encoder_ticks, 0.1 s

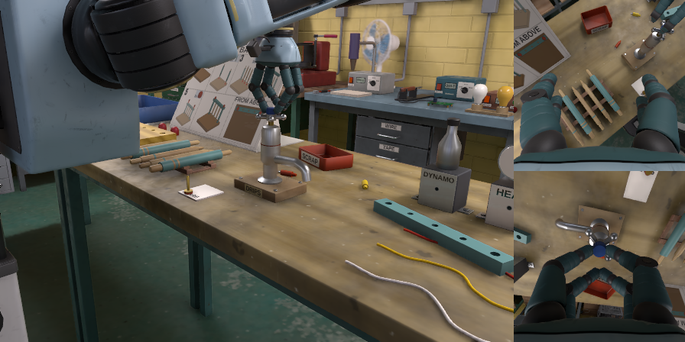R joints 110 21 -100 91 -71 88 147, 464 -36 1035, 0 0 -100, -19 98 0, 13, tips 19 -14 130, 19 15 131, -19 5 127, -19 -5 127. L joints 46 70 -14 135 92 -89 108, 415 209 1115, 46 -36 -81, -62 -79 0, 112, tips 19 66 131, 19 -66 131, -19 -66 131, -19 66 131. Torso joints 683. Base. Camera -170 -652 1174, 65 69 -30, 73 -68 1
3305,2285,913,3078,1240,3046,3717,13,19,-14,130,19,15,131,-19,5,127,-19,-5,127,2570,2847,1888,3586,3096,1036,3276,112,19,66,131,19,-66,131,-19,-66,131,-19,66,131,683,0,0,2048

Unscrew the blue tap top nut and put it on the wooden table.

3277,2273,952,3080,1215,3069,3327,0,19,2,123,19,-9,118,-19,-9,120,-19,10,120,2568,2848,1890,3587,3097,1037,3276,112,19,66,131,19,-66,131,-19,-66,131,-19,66,131,683,0,0,2048
